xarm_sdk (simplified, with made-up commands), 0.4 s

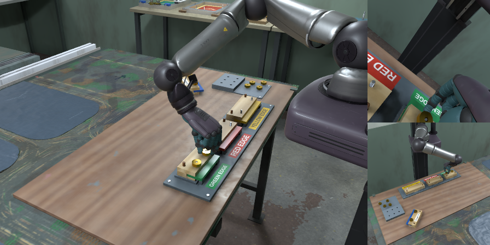R 353 153 60, 0 0 -100, -97 -24 0, 7, tips 9 31 123, 17 62 125, 7 45 62, -10 43 56, -22 41 51. Base. Camera -96 808 602, 55 -67 -50, -77 -64 1
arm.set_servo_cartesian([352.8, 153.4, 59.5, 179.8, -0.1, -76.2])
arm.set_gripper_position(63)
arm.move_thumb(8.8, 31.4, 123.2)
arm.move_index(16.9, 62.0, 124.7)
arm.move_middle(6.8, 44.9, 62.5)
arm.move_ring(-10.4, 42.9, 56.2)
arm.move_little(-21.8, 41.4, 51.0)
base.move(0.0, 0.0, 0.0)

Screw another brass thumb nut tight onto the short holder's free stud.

arm.set_servo_cartesian([352.6, 153.6, 60.0, 180.3, -0.1, -82.0])
arm.set_gripper_position(0)
arm.move_thumb(28.8, 73.4, 99.2)
arm.move_index(23.8, 25.1, 103.7)
arm.move_ring(-10.6, 43.1, 56.0)
arm.move_little(-21.1, 41.0, 51.1)
base.move(0.1, 0.2, 0.0)
